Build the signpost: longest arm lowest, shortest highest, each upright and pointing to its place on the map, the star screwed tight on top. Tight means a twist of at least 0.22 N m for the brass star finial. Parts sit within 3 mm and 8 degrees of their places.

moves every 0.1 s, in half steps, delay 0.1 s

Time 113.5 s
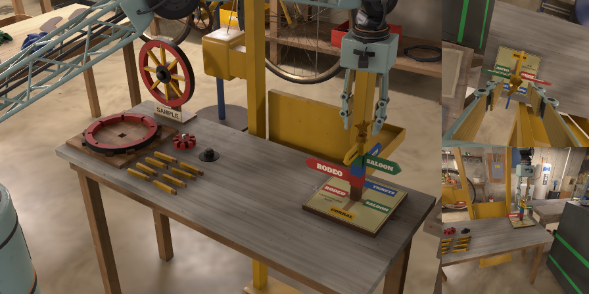C531 R586674562500600500411500546062e471573541

R500500500500418500500
R500500500500418500500
R500500500500418500500
R500500500500418500500
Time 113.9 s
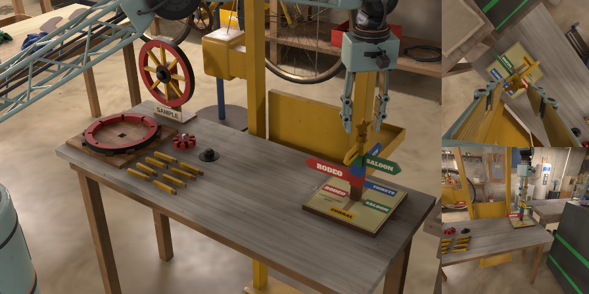C531 R586674562500600501401500486062e471573541

R500500500500418500500
R500500500500418500500
R500500500500418500500
R500500500500418500500
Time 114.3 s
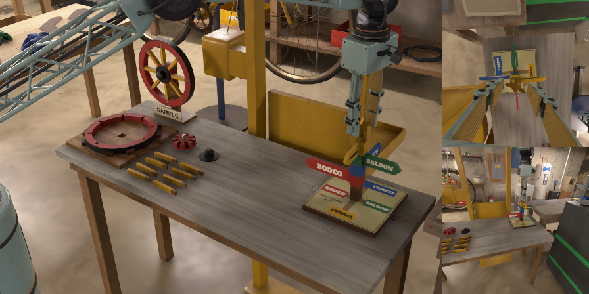C531 R586674562500600500434500425062e471573541

R500500500500418500500
R500500500500418500500
R500500500500422500500
R500500500500452500500
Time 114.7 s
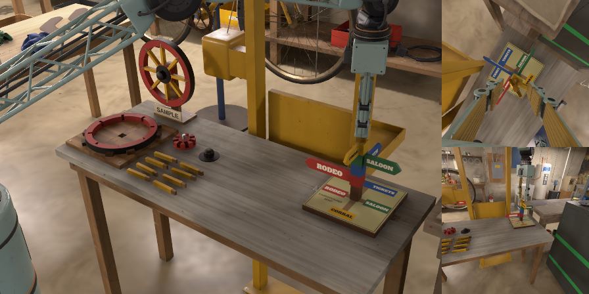C531 R586675562499600500481500402062e471574541

hold
hold
R500500500500500500460
R500500500500500500460
